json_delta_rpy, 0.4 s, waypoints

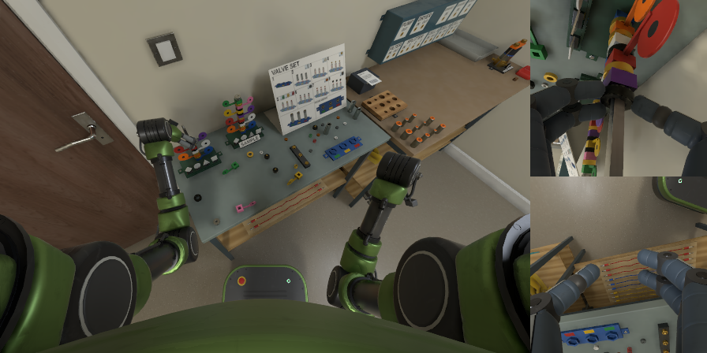R 384 -390 915, 0 0 -100, -38 93 0, 38, tips 0 -28 145, 12 27 147, -12 27 147. L 640 306 913, 39 -32 -86, 64 77 0, 22, tips 0 19 128, 12 -20 130, -12 -18 131. Base. Head 0 60. Camera 99 0 1551, 50 0 -87, 0 -100 0

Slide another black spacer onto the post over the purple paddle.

{"right": {"position": {"x": 0.2, "y": 0.0, "z": -0.1}, "thumb": {"thumb_x": 0.0, "thumb_y": -0.1, "thumb_z": 0.0}, "index": {"index_x": 0.0, "index_y": -0.1, "index_z": 0.1}, "middle": {"middle_x": 0.0, "middle_y": 0.1, "middle_z": -0.1}}, "left": {"position": {"x": 0.0, "y": 0.1, "z": 0.6}, "rotation": {"roll": 0.2, "pitch": 0.1, "yaw": 0.0}, "grip": 0.16, "thumb": {"thumb_x": 0.0, "thumb_y": 0.5, "thumb_z": 0.0}, "middle": {"middle_x": 0.0, "middle_y": -0.5, "middle_z": 0.0}}, "base": {"forward": 0.2, "left": -0.2, "turn_left": 0.0}}
